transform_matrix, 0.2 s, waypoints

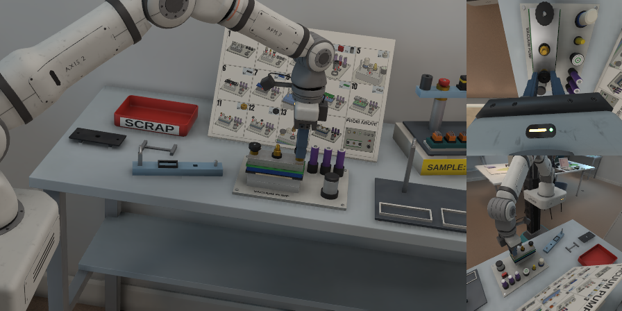R 446 -572 106, 1 0 -100, 100 1 1, 24. Base. Camera -1063 -479 863, 89 3 -46, 7 -99 7
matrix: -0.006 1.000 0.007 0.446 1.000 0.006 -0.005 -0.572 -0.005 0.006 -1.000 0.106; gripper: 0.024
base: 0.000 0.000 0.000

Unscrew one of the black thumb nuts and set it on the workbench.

matrix: -0.513 0.859 -0.001 0.446 0.859 0.513 -0.009 -0.571 -0.007 -0.006 -1.000 0.106; gripper: 0.015
